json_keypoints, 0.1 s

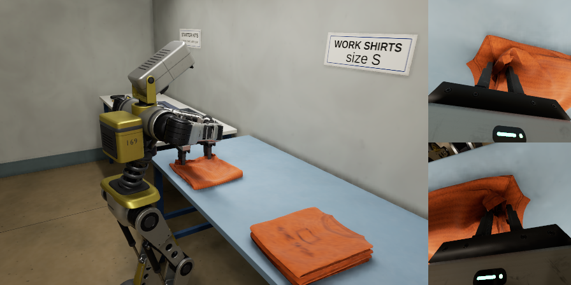R 352 184 30, 1 8 -100, 19 98 8, 30. L 515 154 29, -1 -7 -100, -18 -98 7, 30. Base. Camera -574 -1118 724, 63 70 -34, 75 -66 2
{"right": {"points": [350.2, 174.5, 149.2, 346.9, 159.1, 27.6, 356.5, 208.3, 31.5]}, "left": {"points": [516.7, 162.1, 148.9, 510.5, 129.5, 30.9, 519.8, 178.8, 27.5]}, "base": [0.0, 0.0, 0.000]}

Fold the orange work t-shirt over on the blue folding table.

{"right": {"points": [349.3, 177.1, 147.7, 347.5, 165.7, 25.6, 357.0, 214.8, 31.3]}, "left": {"points": [516.7, 163.3, 148.2, 512.1, 135.8, 28.8, 521.4, 185.2, 27.6]}}
